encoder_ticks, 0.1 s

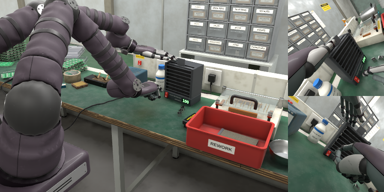R joints -45 72 -52 109 -157 37 -158, 722 -105 32, 48 -13 -87, 84 -23 50, 0, tips 34 89 105, 30 118 140, 6 31 67, -9 29 61, -21 30 56. L joints -9 66 8 49 29 29 -70, 821 -52 143, 23 -28 -93, -57 73 -37, 24, tips 61 -119 82, 26 -152 117, 4 -163 124, -19 -153 119, -41 -133 101. Torso joints 494. Camera -241 -662 577, 77 48 -42, 53 -85 0
1536,2863,1455,3287,262,2472,254,0,34,89,105,30,118,140,6,31,67,-9,29,61,-21,30,56,1947,2795,2137,2607,2375,2383,1256,24,61,-119,82,26,-152,117,4,-163,124,-19,-153,119,-41,-133,101,494

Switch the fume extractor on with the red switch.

1471,2790,1435,3444,231,2534,272,0,34,88,105,30,118,140,5,31,67,-9,29,61,-21,30,56,1943,2701,2120,2718,2385,2375,1263,24,61,-119,82,27,-157,113,5,-159,128,-18,-157,116,-41,-136,96,494
